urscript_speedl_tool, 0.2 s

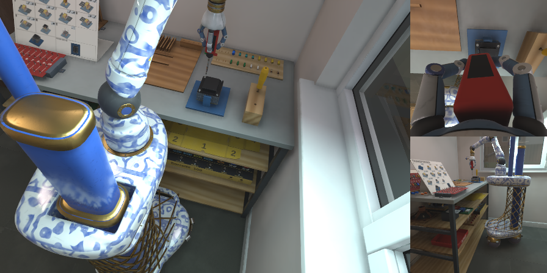R 76 538 884, -1 100 2, 75 2 -66, 37, tips 0 -27 145, 29 15 146, -14 13 143. Base. Camera 1628, 8 78 62, 99 -10 0

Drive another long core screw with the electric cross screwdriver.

speedl(in_tool([0.049, 0.136, -0.013, 0.02, 0.16, 0.15]), a=5)
rq_move(216)
set_thumb([0.000, 0.000, 0.000])
set_index([0.000, 0.000, 0.000])
set_middle([0.000, 0.000, 0.000])
set_base([0.000, 0.000, 0.00])
